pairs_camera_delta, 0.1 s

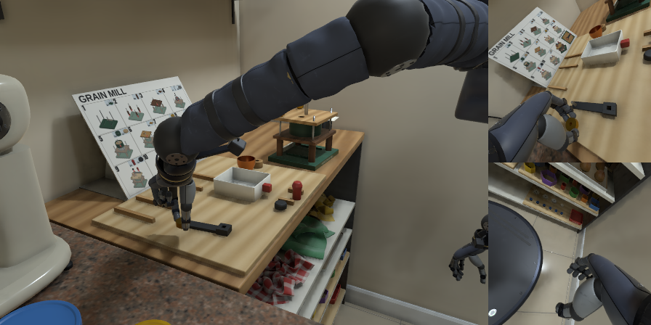R 791 405 1224, 25 97 6, -60 11 79, 60, tips 15 9 125, 21 84 126, 4 85 125, -12 85 122, -28 87 109. L -120 113 693, 1 94 35, 35 33 -88, 19, tips 15 -30 124, 24 -63 125, 6 -65 125, -10 -41 57, -22 -41 52. Camera 1308, -1 -94 -35

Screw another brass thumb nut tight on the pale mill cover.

R: position x=+0 y=+0 z=+0 grip=-1 thumb thumb_x=+0 thumb_y=+0 thumb_z=+0 index index_x=+0 index_y=-1 index_z=+0 middle middle_x=+0 middle_y=-1 middle_z=+0 ring ring_x=+0 ring_y=+0 ring_z=+0 little little_x=+0 little_y=+0 little_z=+0 | L: position x=+0 y=-13 z=-5 rotation rx=+0.1 ry=+0.0 rz=-0.1 grip=-15 thumb thumb_x=+1 thumb_y=-13 thumb_z=-5 index index_x=-1 index_y=+6 index_z=-2 middle middle_x=+1 middle_y=+8 middle_z=-3 ring ring_x=-1 ring_y=-1 ring_z=-1 little little_x=+0 little_y=+0 little_z=+0
